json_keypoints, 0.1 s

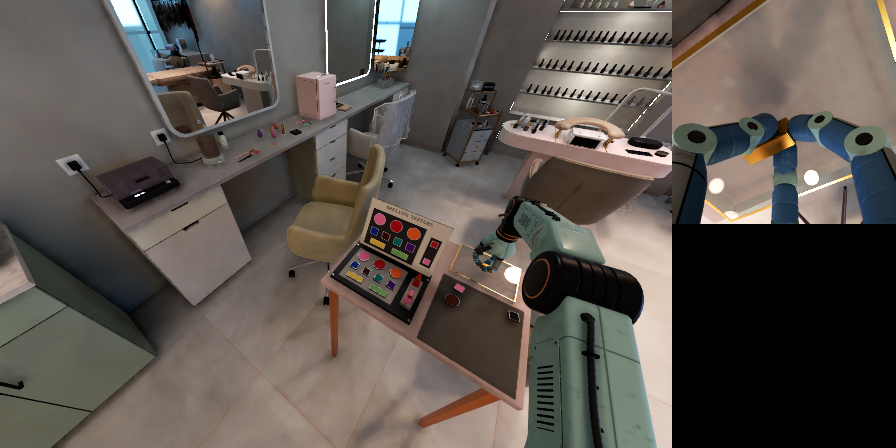R 669 -118 33, 0 0 -100, 99 17 0, 10, tips 0 -14 146, 10 6 145, -11 7 146. Base. Camera 50 235 689, 69 22 -69, 31 -95 0
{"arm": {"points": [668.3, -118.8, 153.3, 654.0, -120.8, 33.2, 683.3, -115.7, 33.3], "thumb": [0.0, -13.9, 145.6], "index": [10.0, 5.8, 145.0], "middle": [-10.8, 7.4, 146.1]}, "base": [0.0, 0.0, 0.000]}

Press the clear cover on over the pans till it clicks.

{"arm": {"points": [659.3, -116.5, 177.2, 653.2, -117.7, 57.0, 672.9, -114.3, 57.6], "thumb": [0.0, 3.4, 135.9], "index": [-8.5, -4.9, 131.5], "middle": [10.7, -6.8, 130.3]}}
